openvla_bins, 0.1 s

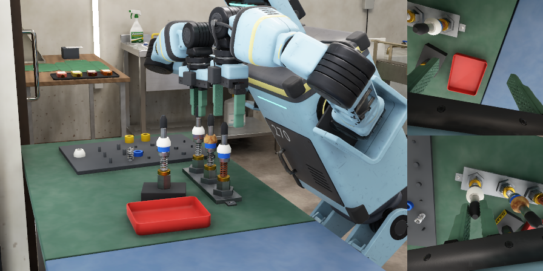R -14 -67 1611, 0 97 25, 71 18 -68, 16. L 55 -44 1317, -1 97 26, 35 24 -91, 110. Base. Camera 531, 1 -97 -25

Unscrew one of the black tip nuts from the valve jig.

128 129 128 128 87 117 0 128 128 128 128 128 128 255 128 128 128
